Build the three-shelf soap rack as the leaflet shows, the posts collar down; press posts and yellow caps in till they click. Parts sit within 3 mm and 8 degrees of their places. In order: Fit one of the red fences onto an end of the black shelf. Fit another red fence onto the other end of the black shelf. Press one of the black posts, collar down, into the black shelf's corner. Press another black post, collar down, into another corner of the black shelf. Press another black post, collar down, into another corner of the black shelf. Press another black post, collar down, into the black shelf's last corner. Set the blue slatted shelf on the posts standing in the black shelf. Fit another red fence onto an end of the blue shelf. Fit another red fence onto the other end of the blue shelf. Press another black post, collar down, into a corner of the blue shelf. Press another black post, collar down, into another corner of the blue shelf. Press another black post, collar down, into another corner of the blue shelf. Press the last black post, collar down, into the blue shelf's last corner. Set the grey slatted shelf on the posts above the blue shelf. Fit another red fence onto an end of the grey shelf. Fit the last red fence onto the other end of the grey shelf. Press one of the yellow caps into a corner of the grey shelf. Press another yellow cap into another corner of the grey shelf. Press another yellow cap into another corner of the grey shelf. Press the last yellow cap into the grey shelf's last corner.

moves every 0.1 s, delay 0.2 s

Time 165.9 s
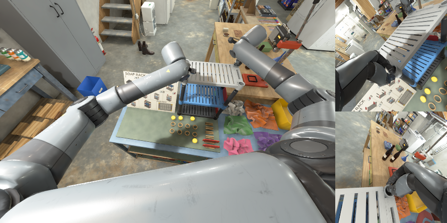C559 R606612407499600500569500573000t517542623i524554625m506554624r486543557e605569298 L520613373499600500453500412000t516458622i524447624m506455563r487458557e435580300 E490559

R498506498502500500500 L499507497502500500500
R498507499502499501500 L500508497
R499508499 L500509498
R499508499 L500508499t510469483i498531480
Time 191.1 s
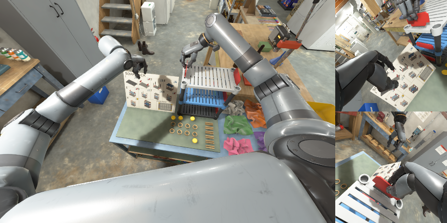C559 R526606395495600500400495508000t517539623i524554624m506553624r487542557e585571315 L462611382499600502453501412019t517478624i526429625m506456575r487460566e401578287 E490559

R500507499
R500509500
R500510500
R500508500
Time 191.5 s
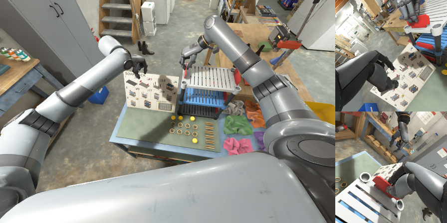C559 R526609395495600501400495506000t517539623i524554624m506553624r487542557e584572315 L462611382499600502453501412019t517478624i526429625m506456575r487460566e401578287 E490559

R500504499
R500501499
hold
hold
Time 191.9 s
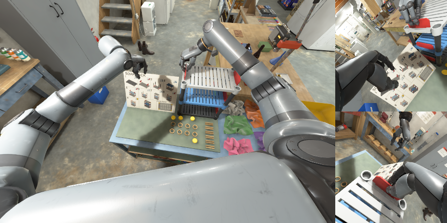C559 R526612395495600501400495506000t517539623i524554624m506553624r487542557e584573315 L462611382499600502453501412019t517478624i526429625m506456575r487460566e401578287 E490559

R500499500t501509497i500495498m500495498
Rt501500500i500499500m500499500
R500499500t500499500i500501500m500501500
R500498500t500499500i500501500m500502500
R500493500t500499500i500502500m500502500
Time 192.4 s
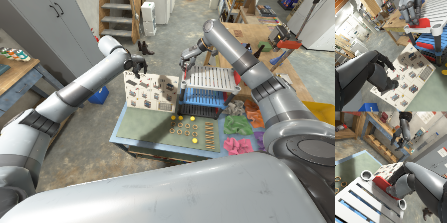C559 R526611395495600501400495506001t517537623i524555625m506553625r487542557e584573315 L462611382499600502453501412019t517478624i526429625m506456575r487460566e401578287 E490559

R500487499t500498500i500503500m500503500
R498480497t500492500i501508500m500510500r500499503
R494477493501502500500t500486500i501513500m500515500r500498506
R485484484502506499500t500483500i502517500m500518500r500498506
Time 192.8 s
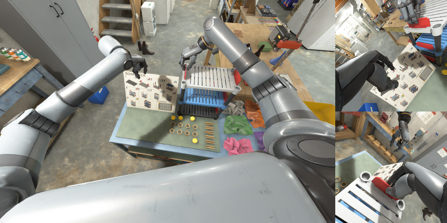C559 R526608395495600501400495506006t517535624i524558625m506557625r487542557e585571315 L462611382499600502453501412019t517478624i526429625m506456575r487460566e401578287 E490559

R476494474502510498500t499482500i502518500m500518500r500499506
R470503466502513498500t499487500i501513500m500513500r500500504
R467511461502515498500
R469523462503515498500t500497500i500503500
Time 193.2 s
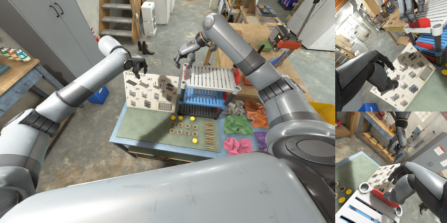C559 R518602387498600504401497517048t517515624i526579625m506579625r487540565e591573310 L462611382499600502453501412019t517478624i526429625m506456575r487460566e401578287 E490559

R474534466503515499500
R482543473502512500500
R490549480501510500500
R497552487501508499500
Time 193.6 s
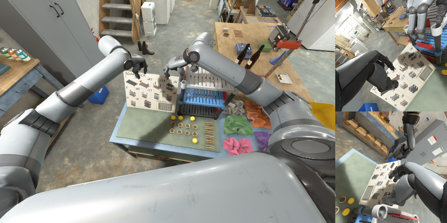C558 R506617370502600508408499540057t516510624i527583625m506583625r487540566e595582302 L462611382499600502453501412019t517478624i526429625m506456575r487460566e401578287 E490559

R501554491501506499500
R504555494501505499500
R506555496501505499500
R506555496501505499500
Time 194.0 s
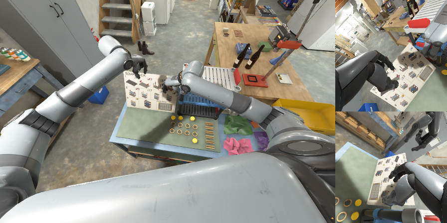C559 R505638366504600508413500549057t516510624i527583625m506583625r487540566e594592294 L462611382499600502453501412019t517478624i526429625m506456575r487460566e401578287 E490559

R506556496502505499500
R506555496502505499500
R506554496501505500500
R506555496501506500500
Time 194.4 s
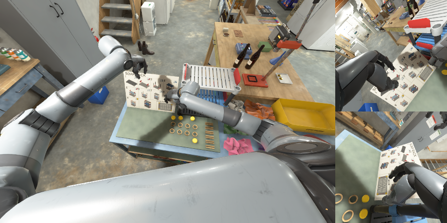C559 R508662364507599510417500555057t516510624i527583625m506583625r487540566e589601287 L462611382499600502453501412019t517478624i526429625m506456575r487460566e401578287 E490559

R506554497501506499500
R504548498501503499500
R502540499
R501528500
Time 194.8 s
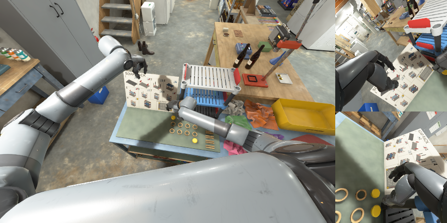C558 R510686363508599510421501562057t516510624i527583625m506583625r487540566e581609282 L462611382499600502453501412019t517478624i526429625m506456575r487460566e401578287 E490559

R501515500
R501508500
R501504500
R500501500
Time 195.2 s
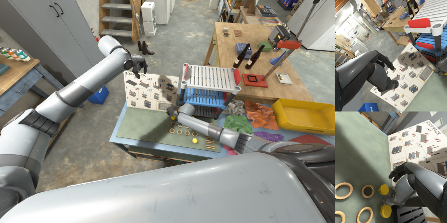C559 R511696363508599510421500562057t516510624i527583625m506583625r487540566e577611281 L462611382499600502453501412019t517478624i526429625m506456575r487460566e401578287 E490559

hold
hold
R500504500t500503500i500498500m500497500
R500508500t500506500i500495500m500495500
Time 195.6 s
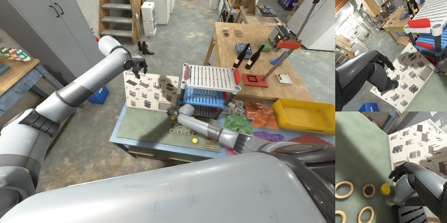C558 R511697363508599511421500562057t516510624i527583625m506583625r487540566e577611282 L462611382499600502453501412019t517478624i526429625m506456575r487460566e401578287 E490559

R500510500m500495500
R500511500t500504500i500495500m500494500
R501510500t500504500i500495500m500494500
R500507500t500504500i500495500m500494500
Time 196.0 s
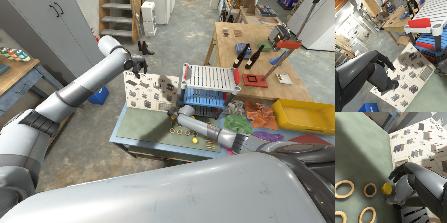C559 R511701363508599510421500562047t517515624i526579625m506578625r487540566e574611282 L462611382499600502453501412019t517478624i526429625m506456575r487460566e401578287 E490559

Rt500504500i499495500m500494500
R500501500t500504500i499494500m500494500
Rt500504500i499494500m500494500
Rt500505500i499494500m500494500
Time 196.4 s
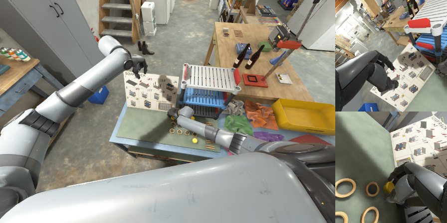C559 R511703363508599511421500562036t517519624i526572625m506570625r487540566e573612282 L462611382499600502453501412019t517478624i526429625m506456575r487460566e401578287 E490559

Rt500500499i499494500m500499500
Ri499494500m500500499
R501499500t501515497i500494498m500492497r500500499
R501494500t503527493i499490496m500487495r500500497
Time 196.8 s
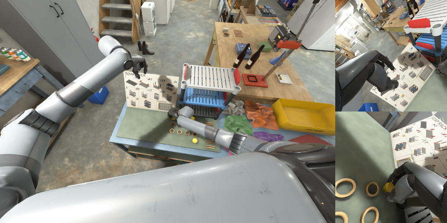C558 R511703363508599511421500562030t517520624i525566625m506567625r487540566e573612282 L462611382499600502453501412019t517478624i526429625m506456575r487460566e401578287 E490559

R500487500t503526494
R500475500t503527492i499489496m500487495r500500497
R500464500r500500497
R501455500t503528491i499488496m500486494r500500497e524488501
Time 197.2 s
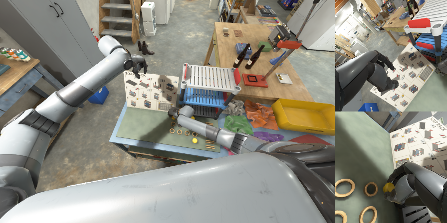C559 R511699363508599511421500562027t517522623i525565624m506566625r487540564e577611281 L462611382499600502453501412019t517478624i526429625m506456575r487460566e401578287 E490559

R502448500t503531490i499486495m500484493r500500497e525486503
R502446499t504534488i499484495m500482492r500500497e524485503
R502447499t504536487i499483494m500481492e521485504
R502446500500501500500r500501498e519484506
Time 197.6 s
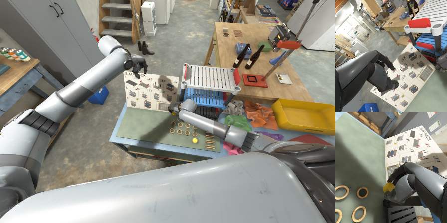C559 R512676363508599511421500562026t517523623i525565624m506566625r487540559e587605282 L462611382499600502453501412019t517478624i526429625m506456575r487460566e401578287 E490559

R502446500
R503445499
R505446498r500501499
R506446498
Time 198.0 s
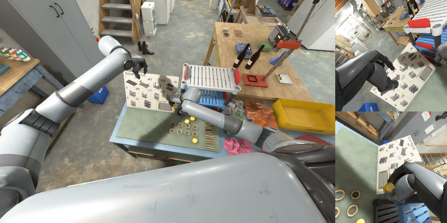C559 R512655362508599511422500562026t517523623i525565624m506566625r487541557e596598284 L462611382499600502453501412019t517478624i526429625m506456575r487460566e401578287 E490559

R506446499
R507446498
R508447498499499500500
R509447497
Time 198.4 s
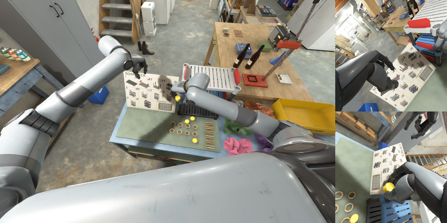C558 R515631361508599511422500562026t517523623i525565624m506566625r487542557e602590287 L462611382499600502453501412019t517478624i526429625m506456575r487460566e401578287 E490559

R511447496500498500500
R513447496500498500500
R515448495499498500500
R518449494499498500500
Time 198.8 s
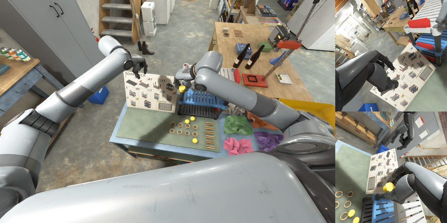C559 R519608360508599511420499560026t517523623i525565624m506566625r487542557e607580290 L462611382499600502453501412019t517478624i526429625m506456575r487460566e401578287 E490559

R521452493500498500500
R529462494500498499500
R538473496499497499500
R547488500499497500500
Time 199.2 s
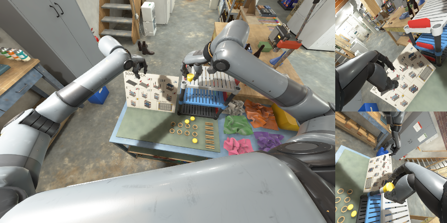C559 R530585356508599512418500558026t517523623i525565624m506566625r487542557e613570287 L462611382499600502453501412019t517478624i526429625m506456575r487460566e401578287 E490559

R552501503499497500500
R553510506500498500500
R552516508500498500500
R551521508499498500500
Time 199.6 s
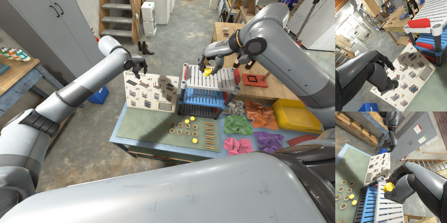C558 R548583357507599512416500554026t517523623i525565624m506566625r487542557e619570274 L462611382499600502453501412019t517478624i526429625m506456575r487460566e401578287 E490559

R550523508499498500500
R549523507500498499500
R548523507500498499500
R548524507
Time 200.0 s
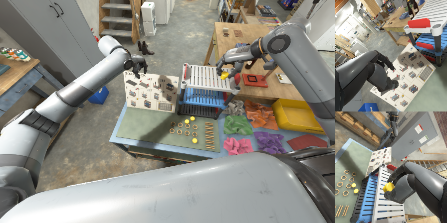C559 R570592360506599512414499551026t517523623i525565624m506566625r487542557e619575265 L462611382499600502453501412019t517478624i526429625m506456575r487460566e401578287 E490559

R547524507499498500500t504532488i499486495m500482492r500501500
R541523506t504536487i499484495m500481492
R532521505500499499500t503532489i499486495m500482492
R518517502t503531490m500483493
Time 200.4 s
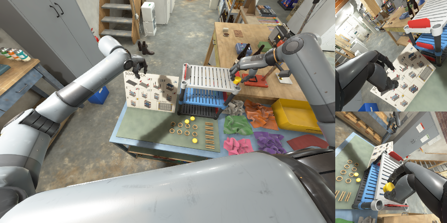C558 R590602363505599512412499548026t517523623i525565624m506566625r486543556e619577263 L462611382499600502453501412019t517478624i526429625m506456575r487460566e401578287 E490559

R507512501t503528491i499488496m500484493
R501506500t503526493i499489497m500485494
R500503500
hold
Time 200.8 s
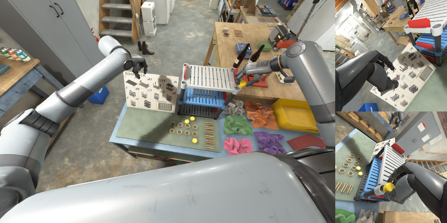C559 R598609364506599512412499548026t516523623i525565624m506566625r486543557e618579263 L462611382499600502453501412019t517478624i526429625m506456575r487460566e401578287 E490559

hold
hold
R498503500501500500500
R495507500502500500500
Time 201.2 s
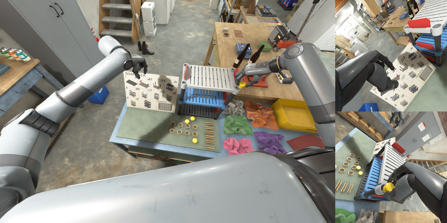C559 R598610364506599512412499548026t517523624i525565624m506566625r486543557e618579263 L462611382499600502453501412019t517478624i526429625m506456575r487460566e401578287 E490559

R496510499
R498511499
R499513500
R500516500
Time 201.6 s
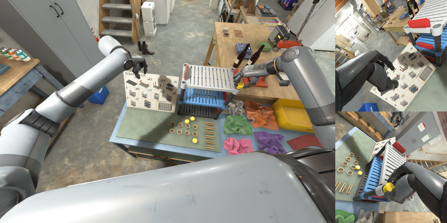C558 R596614364506599514412499548026t517523624i525565624m506566625r486543557e618581262 L462611382499600502453501412019t517478624i526429625m506456575r487460566e401578287 E490559

R500515500
R500514499t503528491i499488496
R500514499t503531490i499487496m500483493
R501513500499499501500t504535488i499484495
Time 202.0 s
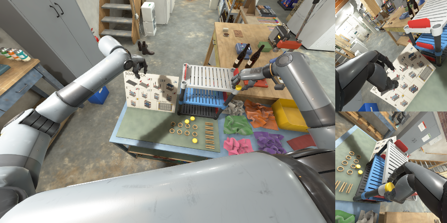C558 R597617365506599515412498548026t516523624i525564624m506566625r486543557e617582262 L462611383499600502453501412019t517478624i526429625m506456575r487460566e401578288 E490559

R501509500t505536486i499484494m500482492 L502501503500500501500
R501504500 L502501503
R501500500
R500497500499500500500
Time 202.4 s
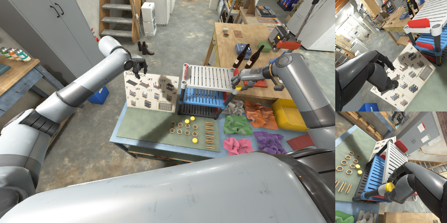C558 R596617365506599516412498548026t516523623i525564624m506566624r486543557e617582262 L462611382499600502453501412019t517478624i526429625m506456575r487460566e401578287 E490559

R500496500
R500495500t503529491i499487496m500484494
Rm500485494
R500497499t504532489i499485495m500483493
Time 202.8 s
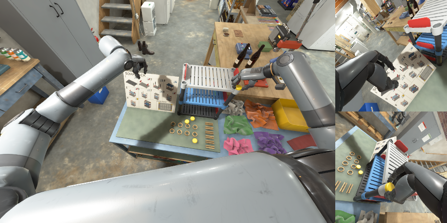C559 R596616364506599514412498548026t516523623i525564624m506566625r486543557e617582261 L462611382498600502453501412019t517478624i526429625m506456575r487460566e401578287 E490559

Rt504535487i499483494m500481492
Rm500481491
Rt503527492i499487496m500485494
R500502499t501509498i500496499m500495498
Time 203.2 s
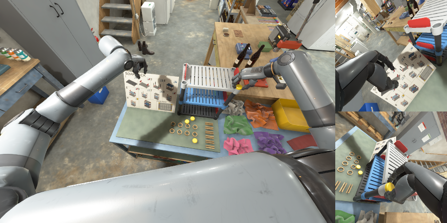C559 R596616364506599514412498548026t516523623i525565624m506567625r486543557e617582261 L462611382498600502453501412019t517478624i526429625m506456575r487460566e401578287 E490559

R499504499t500499500i500501500m500501500
R499503499t500499500i500501500m500501500
Rt500499500i500502500m500502500
R500500500t500499500i500502500m500502500
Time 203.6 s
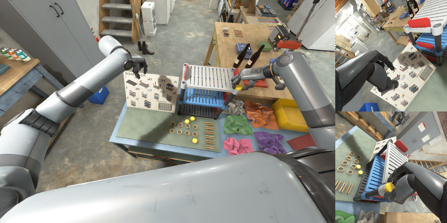C558 R596617364506599514412498548030t516521624i525566625m506568625r486543557e617582261 L462611382498600502453501412019t517478624i526429625m506456575r487460566e401578287 E490559

R500499500t500496500i501506500m500506500r500499502
R500494500t501491500i501511500m500510500r500499505
R500488499t501489500i501514500m500513499r500498506
R498482498t500493500r500498506
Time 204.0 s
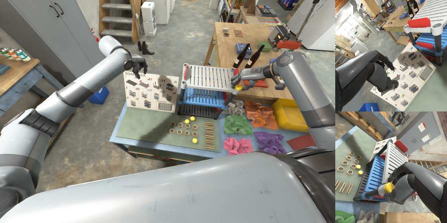C559 R596616364506599514412498548041t516516624i526573625m506575625r487542559e617582261 L462611382498600502453501412019t517478624i526429625m506456575r487460566e401578287 E490559

R495482494t500497500r500499505
R488492488499502500500m500501500
R481505481498503501500r500500502
R475517474498504502500
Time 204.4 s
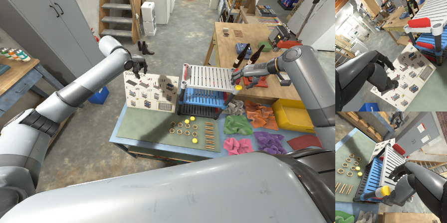C559 R592610360506599513413498549058t517509624i527583625m506584624r487540566e618580259 L462611382498600502453501412019t517478624i526429625m506456575r487460566e401578287 E490559

R471525470498504501500
R470530469498503501500
R471533471498503501500
R473538473498504502500
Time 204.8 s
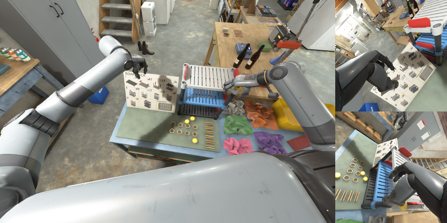C558 R580622348505599510416499554058t517509624i527583625m506584624r487540567e616585247 L462611382498600502453501412019t517478624i526429625m506456575r487460566e401578287 E490559

R476540476498504502500
R477542477498504501500
R479544478498504501500
R480546480498504501500
